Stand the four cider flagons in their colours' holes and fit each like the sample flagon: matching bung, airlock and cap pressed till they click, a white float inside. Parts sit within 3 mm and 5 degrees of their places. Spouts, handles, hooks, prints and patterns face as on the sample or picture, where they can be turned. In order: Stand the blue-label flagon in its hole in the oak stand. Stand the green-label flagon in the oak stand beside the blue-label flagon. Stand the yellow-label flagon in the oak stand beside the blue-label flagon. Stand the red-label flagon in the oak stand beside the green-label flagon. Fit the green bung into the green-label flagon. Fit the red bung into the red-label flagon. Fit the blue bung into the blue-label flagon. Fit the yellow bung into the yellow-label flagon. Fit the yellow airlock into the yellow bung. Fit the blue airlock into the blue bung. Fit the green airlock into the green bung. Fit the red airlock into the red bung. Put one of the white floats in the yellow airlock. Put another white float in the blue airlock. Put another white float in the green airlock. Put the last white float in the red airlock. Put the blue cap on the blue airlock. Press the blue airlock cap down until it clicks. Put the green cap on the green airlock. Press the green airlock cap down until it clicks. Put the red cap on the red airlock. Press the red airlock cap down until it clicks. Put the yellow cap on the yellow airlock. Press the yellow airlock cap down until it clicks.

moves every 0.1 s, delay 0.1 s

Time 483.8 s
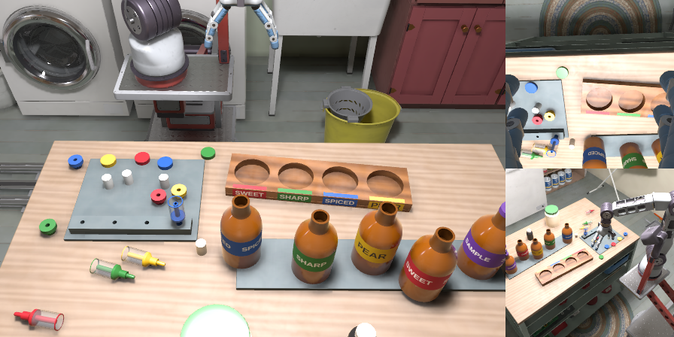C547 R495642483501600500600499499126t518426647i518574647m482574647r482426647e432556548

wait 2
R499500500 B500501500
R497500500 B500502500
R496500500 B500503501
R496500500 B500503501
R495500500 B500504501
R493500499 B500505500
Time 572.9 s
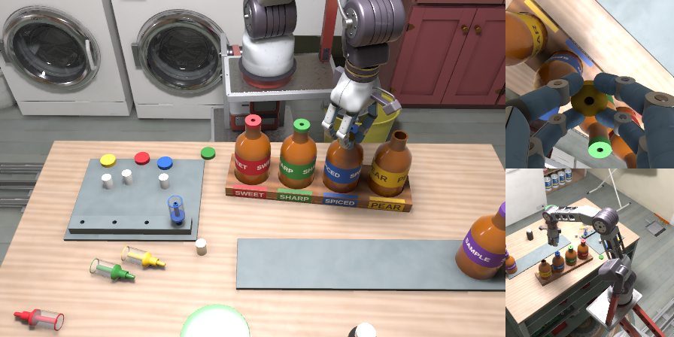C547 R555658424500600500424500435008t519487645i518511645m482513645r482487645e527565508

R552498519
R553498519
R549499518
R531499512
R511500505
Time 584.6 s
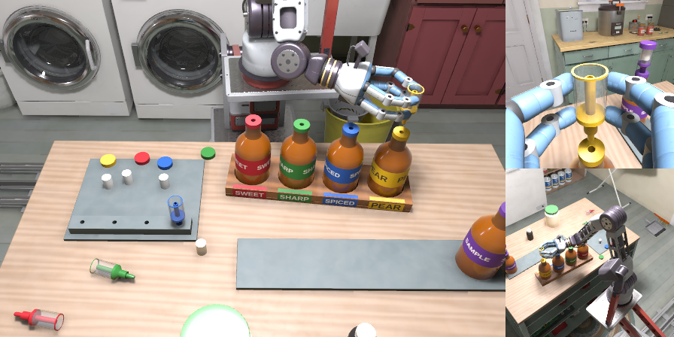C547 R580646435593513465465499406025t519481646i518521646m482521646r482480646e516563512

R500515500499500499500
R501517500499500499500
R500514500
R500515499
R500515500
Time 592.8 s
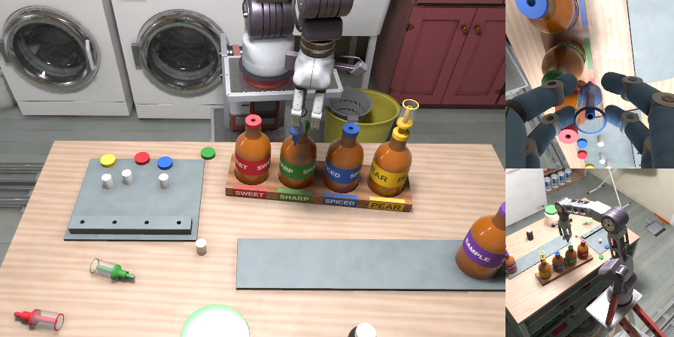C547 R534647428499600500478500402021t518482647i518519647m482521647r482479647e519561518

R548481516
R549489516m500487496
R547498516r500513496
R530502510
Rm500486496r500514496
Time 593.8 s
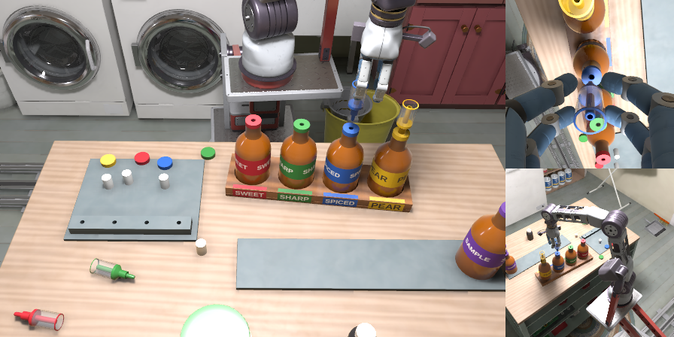C547 R559641437500600500478500402021t518482647i518519647m482521647r482479647e524560522

R499514499499500499500
R500513499r500517495
R500513500m500483494r500517494
R500514499
R500514500r500517494
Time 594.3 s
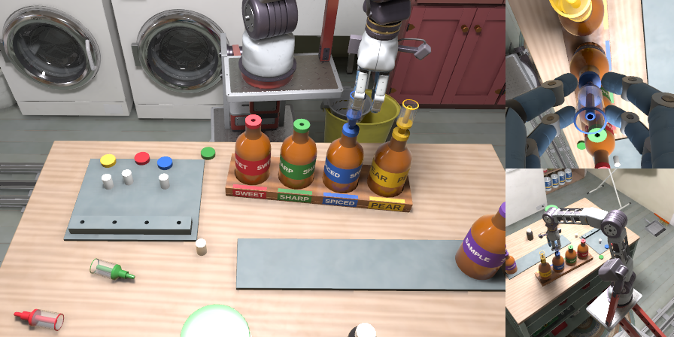C547 R559649436501600499478499402021t518482647i518519647m482521647r482479647e524561520

R500513500m500482494r500518494
R500513500
R500516500m500482494
R500515500r500519494
Rm500481495
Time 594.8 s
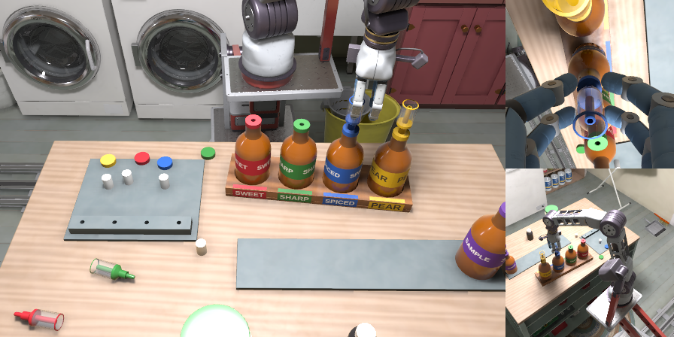C547 R559653436501600499478499403021t518482647i518519647m482520646r482479646e525561519

hold
hold
R500507500t500495500i500504500m500486496r500515495
R500506500t500492500i500508500m500490497r500511496
R500504500t500491500i500509500m500493497r500508497
R500503500m500495498r500507498
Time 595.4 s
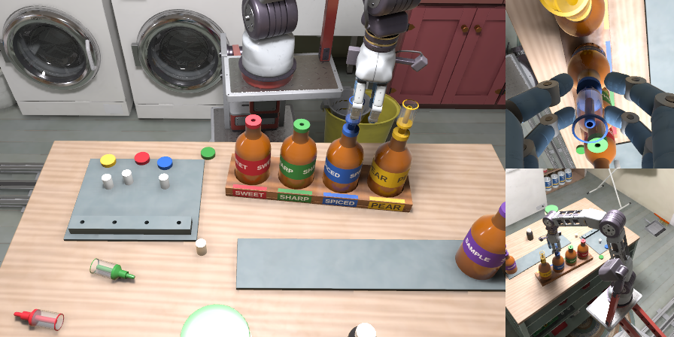C547 R559653436501600499478499403035t518475647i518525647m482521646r482479645e525561519

R500502500m500496498r500506498
R500501500m500498499r500504499
R500500500m500499499r500503499
Rm500500501r500502500
R500501500m500501500r500501500
Rm500502501r500499500
Rm500503500r500498500
Rm500504501r500497501
Rm500504501r500497501
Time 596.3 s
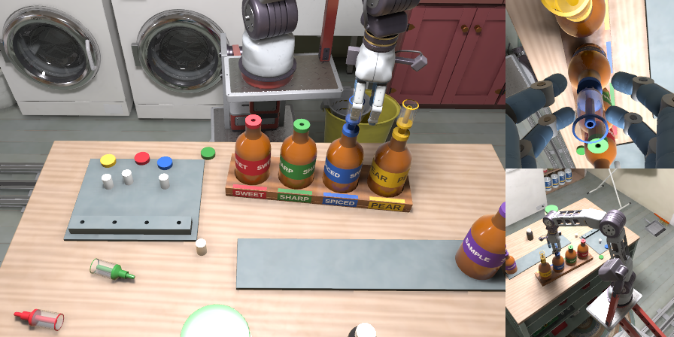C547 R559653436501600499478499402041t518472647i518528647m482524646r482476645e525561519

Rm500504501r500496501
hold
Rr500497500
hold
R500497500
R500483500
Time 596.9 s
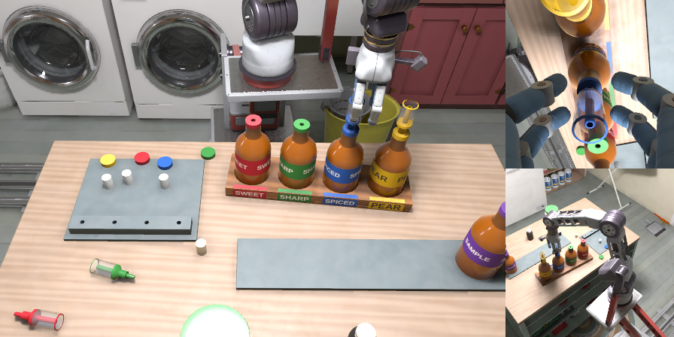C547 R559653436501600499478499402041t518472647i518528647m482528647r482472646e525561519

R500470500t500502500i500498500m500498500r500501500
R500475500t500505500i500495500m500495500r500504500
R500490500
Rt500505500i500495500m500495500r500504500
Rt500505500i500495500m500495500r500504500
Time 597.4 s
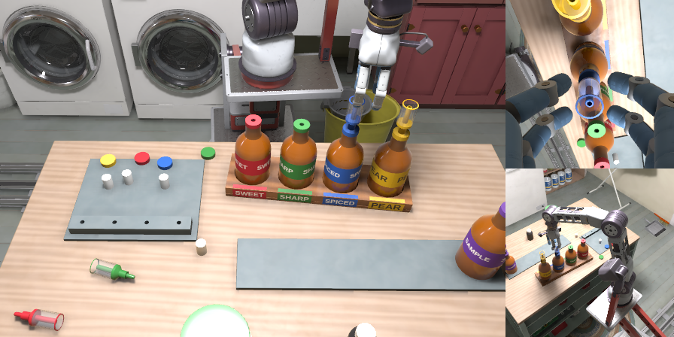C547 R559644436501600499478499402031t518477647i518524647m482524647r482475646e524560522

Rt500505500i500495500m500495500r500504500
Rt500505500i500495500m500495500r500504500
Rt500505500i500495500m500495500r500504500
R500499500t500505500i500495500m500495500r500504500
R500499500500501500500t500505500i500495500m500495500r500504500
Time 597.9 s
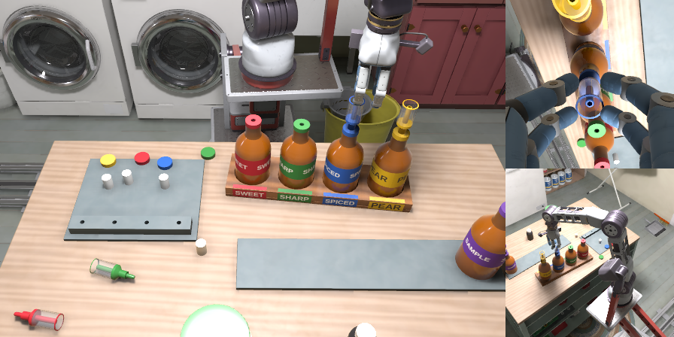C547 R559644436501600499478499402016t518485647i518517647m482517647r482481646e524560522

Rt500505500i500495500m500495500r500504500
Rt500505500i500495500m500495500r500504500
Rt500505500i500495500m500495500r500504500
Rt500505500i500495500m500495500r500504500
R500501500t500505500i500495500m500495500r500504500
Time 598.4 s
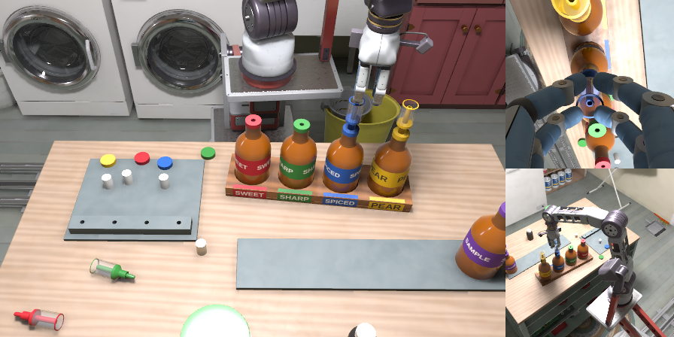C547 R559644436501600499477499403002t518492647i518510647m482510647r482486646e524560522

R500505500i500495500m500495500r500504500
R500509500i500495500m500495500r500504500
R500512500m500497500r500504501
R500512500r500504501
R500511500501500500500r500502501
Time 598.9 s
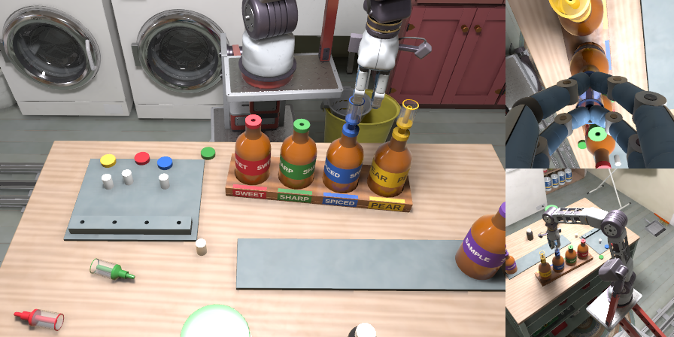C547 R559647436501600499477499403000t518494647i518507648m482505647r482494645e524560521

R500510500501500500500r500500501
R500510500t500505497i500492496m500494497r500502499
Rr500501499
R500509500t500505498m500495498
R500501500i500493497m500496498r500501500
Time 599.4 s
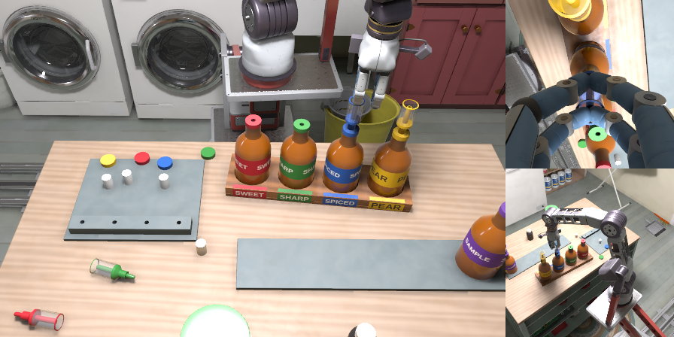C547 R559647437500600499477499403000t518494647i518506647m482505646r482494644e525561520

R499491500t500504498r500500501
R497481499500502499500t500498499i500500499m500503500r500495501
R492476498500505499500t500500499m500502500r500499501
R479483491500513499500t500495500i500506500m500508501r500495501
R464492485500522499500t500492500i500509500m500510501r500493501
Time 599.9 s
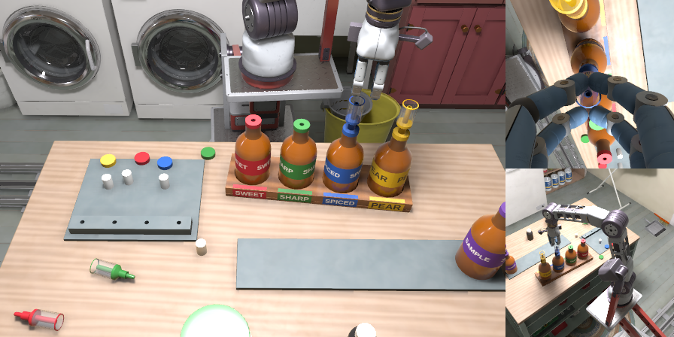C547 R555639435501600500469500405000t518492646i518507647m482508646r482490646e523560522

R456504481500528499500t500489500i500512500m500512500r500490500
R453512481500531499500t500489500i500512500m500512500r500489500
R453519480501531499500t500489500i500512500m500512500r500489500
R454521481501531499500t500490500i500511500m500510500r500490500
R455523481501531499500i500507500
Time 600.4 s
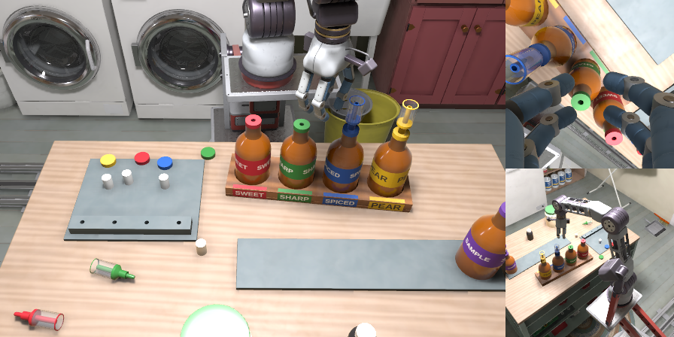C547 R532645425504600500424503435033t518475647i518524647m482525647r482475647e517562515

R455522481500531499500t500497500r500497500
R454523481501531500500
R454523481501531500500
R455524481501531499500
R455523481500531499500
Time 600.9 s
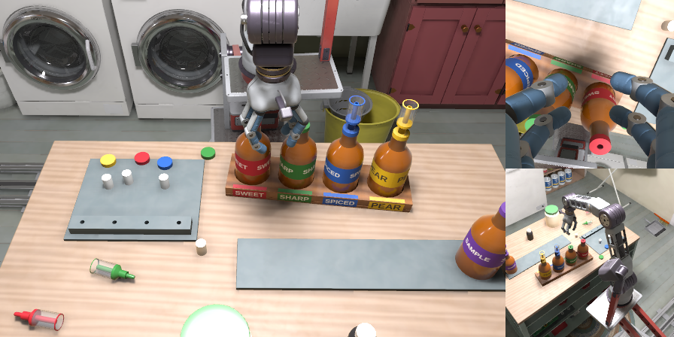C547 R508657414506600500401506487039t518472647i518527647m482528647r482472647e510566503

R455523481501531499500
R455523481501531499500
R454523481501531499500
R454523482501531499500
R454523481502531499500
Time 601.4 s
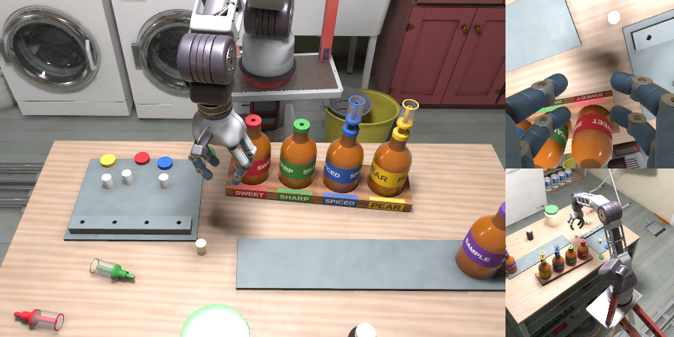C547 R484669404508600498410508542039t518472647i518527647m482528647r482472647e499574490

R455523481502531499500
R455523481502531499500
R455523482502531499500
R455523481502531499500
R455523481502531499500
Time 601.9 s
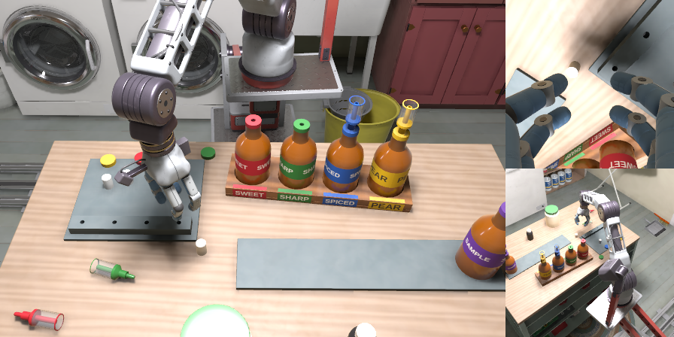C547 R461681393510599498447507585039t518472647i518527647m482528647r482472647e486588477

R454523481502531499500
R454523482503531498500
R455523481503531498500
R455524481502531499500
R455523481502531499500
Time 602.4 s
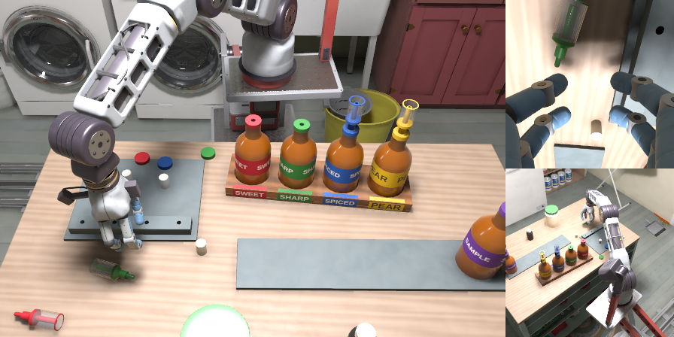C547 R437693383512599497501503600039t518472647i518527647m482528647r482472647e471610466

R458522483502529499500
R473514489501519499500
hold
R499499499
hold
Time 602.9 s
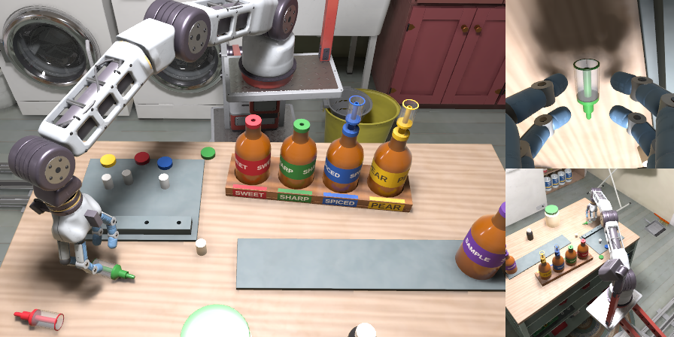C547 R425699378512599496529501596039t518472647i518527647m482528647r482472647e463626462

R501502499
R503510497
R504521495501500501500
R504525496
R503521498t500502500i500498500m500498500r500502500
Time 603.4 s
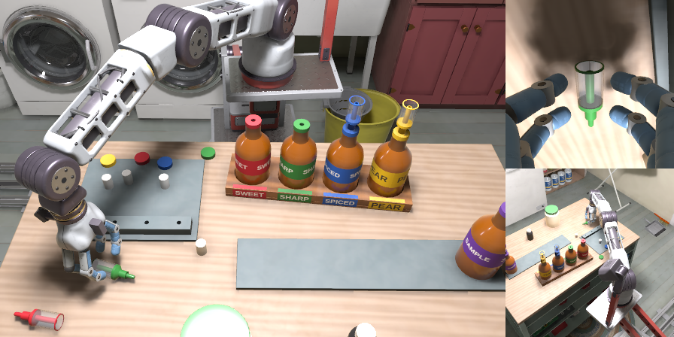C547 R426706376511599496529500596039t518472647i518527647m482528647r482472647e464629460

R502516500t500505500i500495500m500495500r500505500
R502513500
Rt500505500i500495500m500495500r500505500
R500502500t500505500i500495500m500495500r500505500
Rt500502499i500495499m500496499r500504499
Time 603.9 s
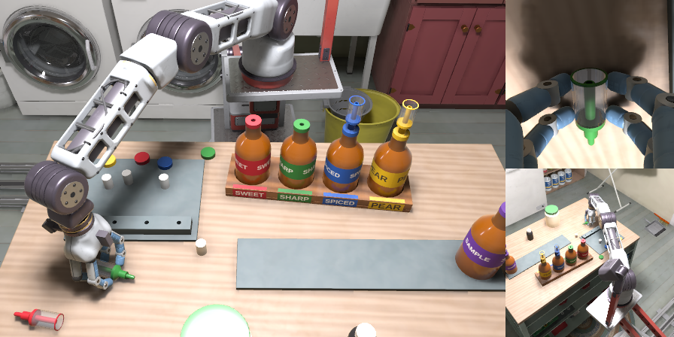C547 R427711376511599496529500596028t518478647i518522647m482523647r482477647e464631459

Rt500511496i500482494m500483494r500517494
Rt500520491i500470486m500470486r500530486
Rt500524489i500465482m500465482r500535482
hold
hold
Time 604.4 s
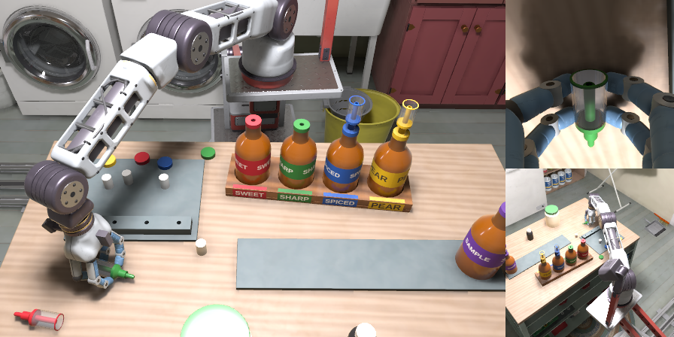C547 R427711376511599496529500596022t518481645i518519646m482520645r482480645e464631459

R500498500
R502489501499498499500
R505478503498495498500
R512472508496489496500
R519474512494482494500
R524474516492477493500
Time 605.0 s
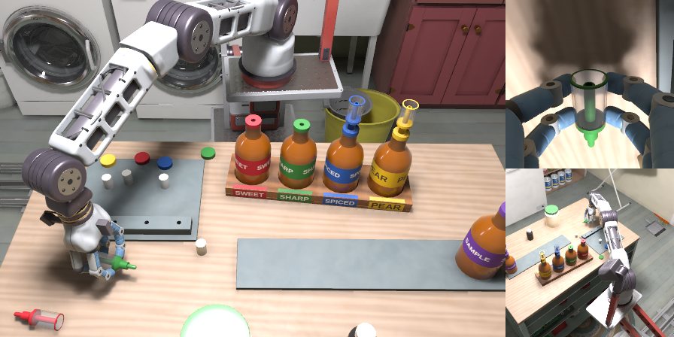C547 R431703378516599494518503598022t518481645i518519646m482520645r482480645e466619464

R526475517491474492500
R527475518490473491500
R527476517490473491500
R527476517489474492500
R528476517488474492500
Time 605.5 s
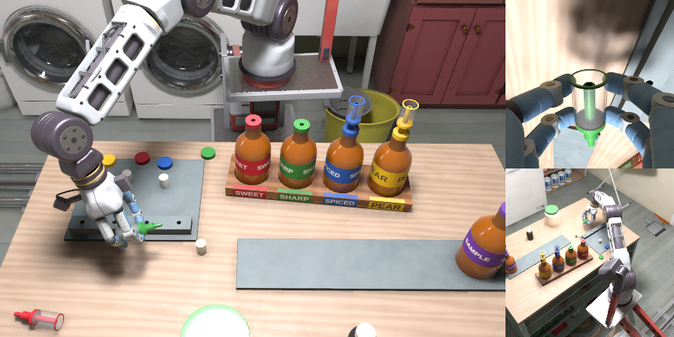C547 R445689387534593489473521594022t518481645i518519646m482520645r482480645e469602473

R527475518487474492500
R527476518486475493500
R527476518485476493500
R528476517484476493500
R527476517483476493500
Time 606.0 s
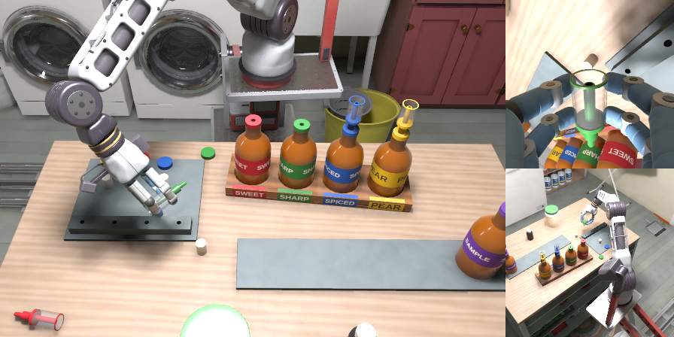C547 R459678396550586486443545569022t518481645i518519646m482520645r482480645e472592480

R527476518482477493500
R527476518482478493500
R528476517481479493500
R528476517480479493500
R527476518479480494500
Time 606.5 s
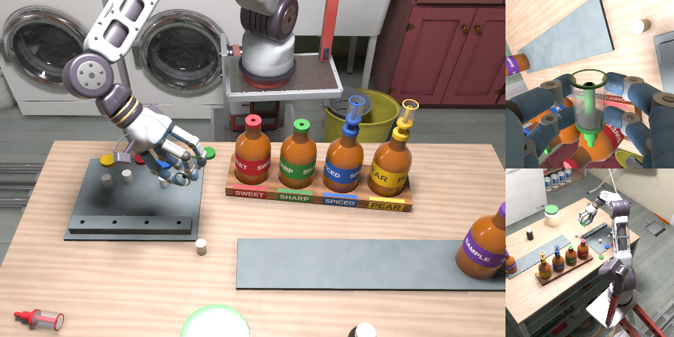C547 R473665405566573483430568523022t518481645i518519646m482520645r482480645e477582489

R527476517478481494500
R528476517477482494500
R528479517476483494500
R529480518476483494500
R529483518476484495500
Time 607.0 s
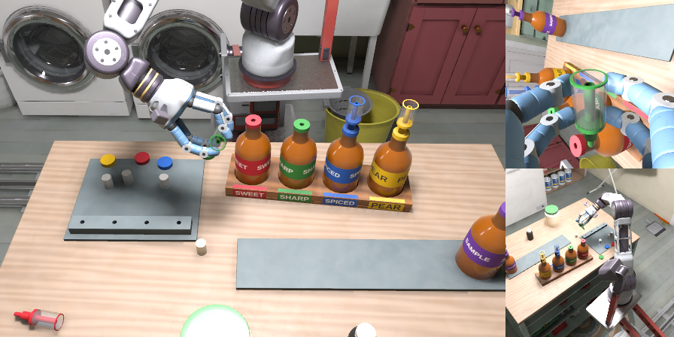C547 R490651416580556480440573466022t518481645i518519646m482520645r482480645e483573500

R530486519475485495500
R531490520474487495500
R532493520474488494500
R533496521473488495500
R534500521473489495500
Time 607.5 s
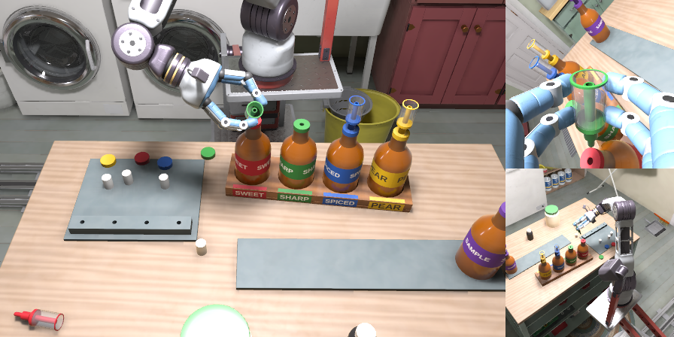C547 R506645426590539479460551424022t518481645i518519646m482520645r482480645e489568507

R535502521472490495500
R534504521472491495500
R534504521472491495500
R532503520474491495500
R521502513483494497500
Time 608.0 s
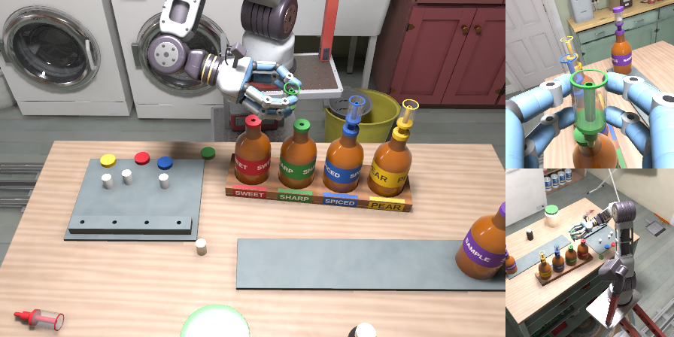C547 R525646437596519480478509403022t518481645i518519646m482520645r482480645e493566508

hold
hold
hold
hold
R501507500500500498500
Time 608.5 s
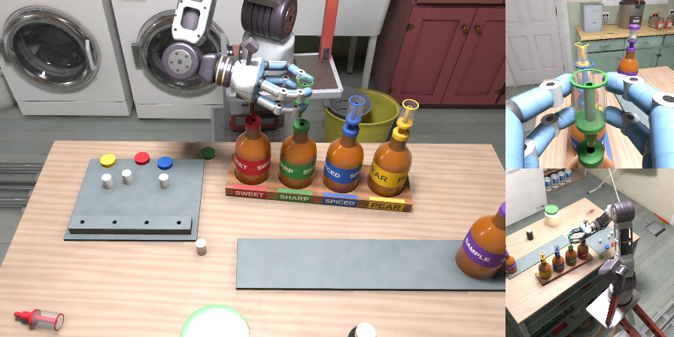C547 R528646440597516482482500402022t518481645i518519646m482520645r482480645e494566508

R503514500500500496500
R503517499
R501514500
R500514500
R500515500
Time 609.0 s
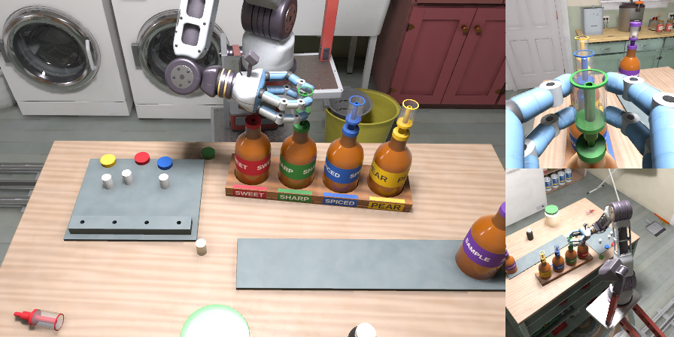C547 R529653440598512482482500402022t518481645i518519646m482520645r482480645e491570501

R500515500
R500513500
R500512500
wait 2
R500508500t500512496i500482493m500482494r500518494
R500507500t499500500i500499500m500499500r500501500
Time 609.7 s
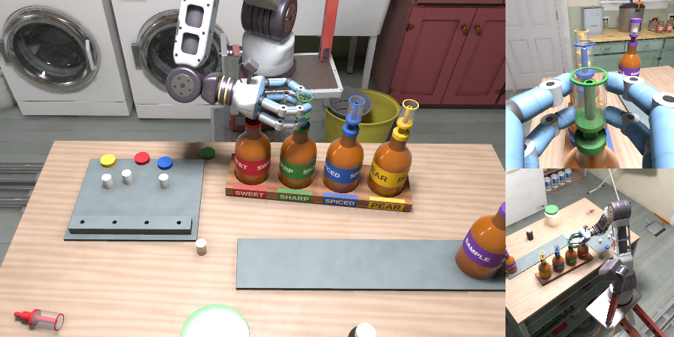C547 R529656440598511482482500402022t519481645i518519646m482520645r482480645e490571499

R500505500t500499500i500501500m500501500r500499500
R500503500
R500499500500500500500t500500499
R500497500t500499500i500501500m500500499r500500499
Rt500495500i500505500m500504500r500496500
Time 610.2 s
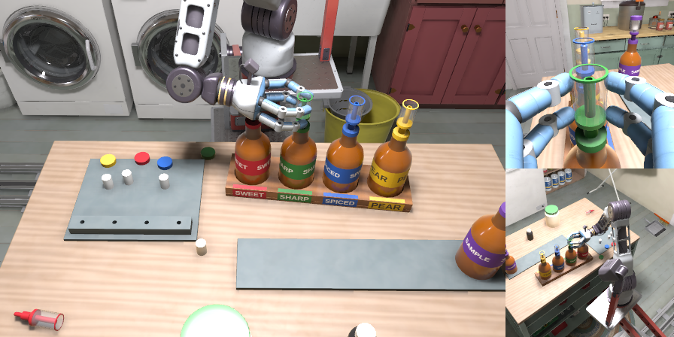C547 R529657440598512482482500402027t519479646i518521646m482523646r482477646e490571499

Rt500493501i500508500m500506501r500494501
Rm500506501r500494501
Ri500504500m500503501r500497501
R499499500i500501500
R491495501
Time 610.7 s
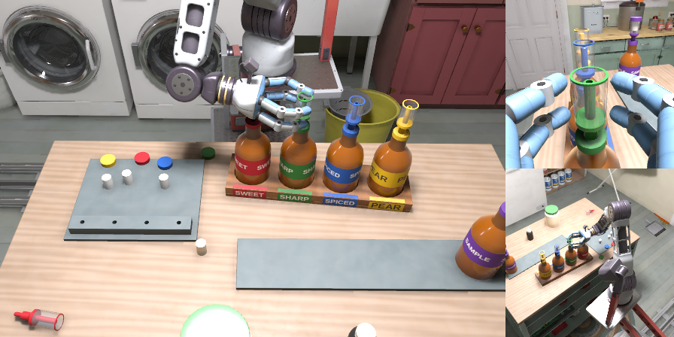C547 R529656440598512482482500402041t519472646i518529646m482529647r482472647e490571499

R483490503
R481486504
R484482504
R489473502
R494467501
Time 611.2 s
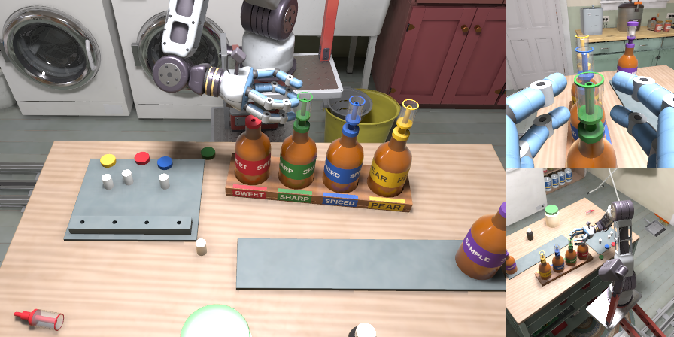C547 R521649441598512482482500402041t519472646i518529646m482529647r482472647e489568506

R498476501
R499491500
hold
hold
B500499500
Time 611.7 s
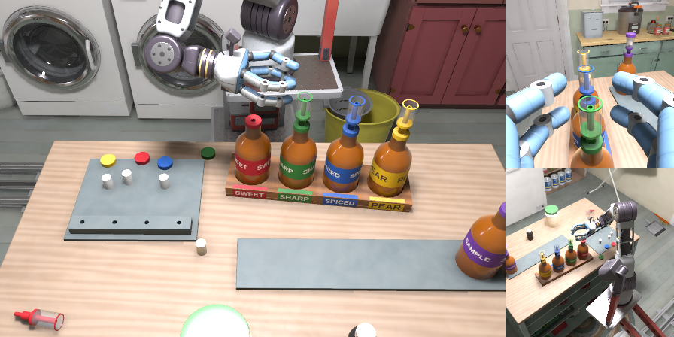C547 R520641441598512482482500402041t519472646i518529646m482528647r482472647e491566509

B500493500
B499481500
B497466500
B496453500
B496443500
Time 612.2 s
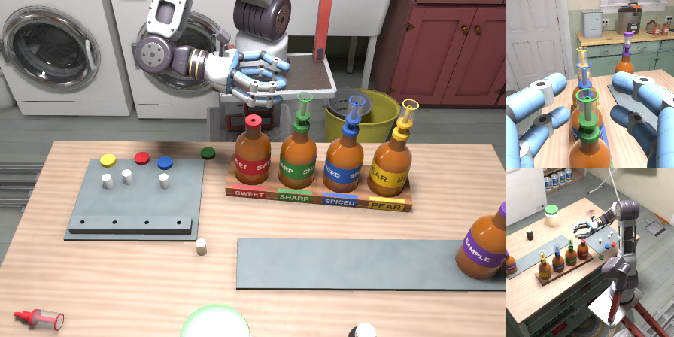C547 R511641441598512482482500402041t519472646i518529646m482528647r482472647e478566509

B495438501
B495437501
B495439500
B496444500
B497453500
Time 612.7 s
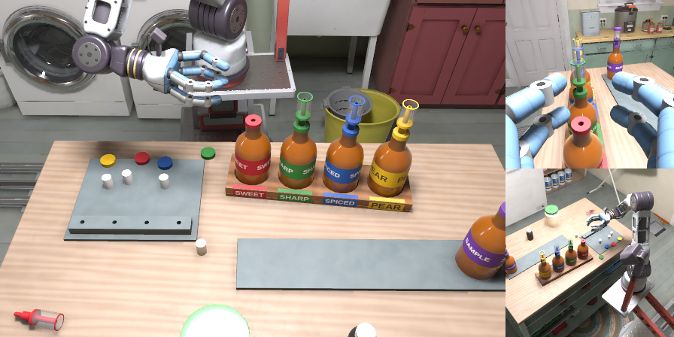C547 R478641442598512482482500402041t519472646i518529646m482528647r482472647e446566509

B497465500
B498479500
hold
hold
hold
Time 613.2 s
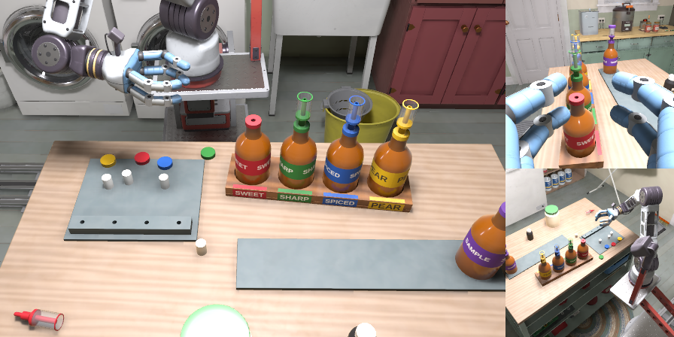C547 R465641441598512482482500402041t519472646i518529646m482528647r482472647e436566509

hold
hold
R490509484501501508500m500499500r500501500
R479519469501502515500t500502500i500497500m500496499r500503499
R474524461501503519500t500505499i500492498m500491498r500509498
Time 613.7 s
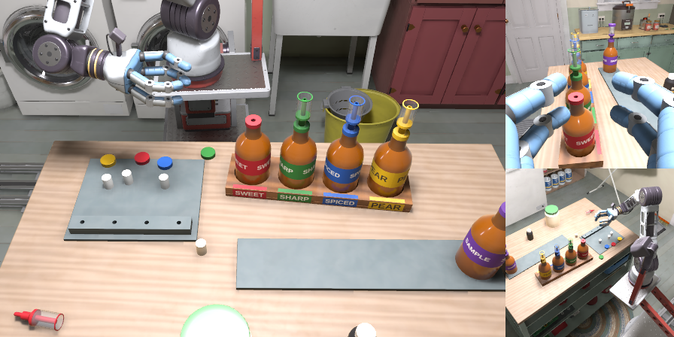C547 R463644437596519481481499402041t519472646i518529646m482528647r482472647e435567507

R474523462501503519500t500501500i500499500m500498500r500502500
R475522462501503520500m500502501r500498501
R475523461502503520500m500505501
R475523462502503519500
R475524462501503519500
